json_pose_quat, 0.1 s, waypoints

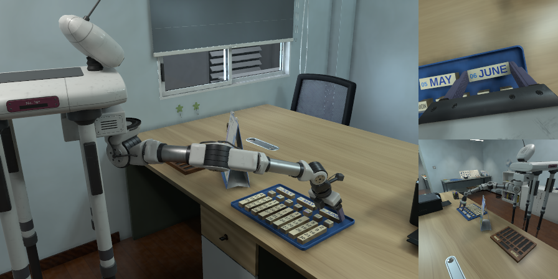R 951 -288 777, 46 12 -88, 27 -96 1, 89. Base. Camera 64 -1351 1558, 33 88 -34, 93 -36 -3
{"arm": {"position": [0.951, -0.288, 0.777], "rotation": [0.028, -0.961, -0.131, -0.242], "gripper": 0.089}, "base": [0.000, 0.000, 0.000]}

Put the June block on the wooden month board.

{"arm": {"position": [0.951, -0.288, 0.792], "gripper": 0.083}}
